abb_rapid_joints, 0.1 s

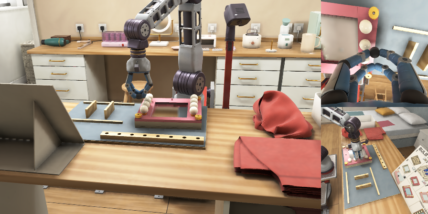R joints 29 -4 119 0 63 51, 646 -180 910, 2 -1 -100, 17 -99 1, 17, tips 18 -16 146, 18 17 147, -18 6 143, -18 -6 143. Torso joints 180. Base. Camera 1786 86 1314, -92 -15 -37, -15 99 -2
MoveAbsJ [28.9,-3.9,119.2,0.2,63.3,51.4], vmax, fine, tool0;
g_MoveTo 17.0;
Set_thumb [18.1,-15.7,146.3];
Set_index [18.4,17.3,146.5];
Set_middle [-18.4,5.8,142.9];
Set_ring [-18.4,-5.9,142.8];
Set_torso [179.6];
Set_base [0.0,0.0,0.0];

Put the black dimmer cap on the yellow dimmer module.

MoveAbsJ [25.7,-12.4,126.8,0.3,64.8,54.6], vmax, fine, tool0;
g_MoveTo 1.7;
Set_thumb [18.1,-2.6,141.3];
Set_index [18.4,-1.7,139.6];
Set_middle [-18.4,-1.9,139.6];
Set_ring [-18.4,1.2,139.7];
Set_base [0.0,-0.1,0.0];
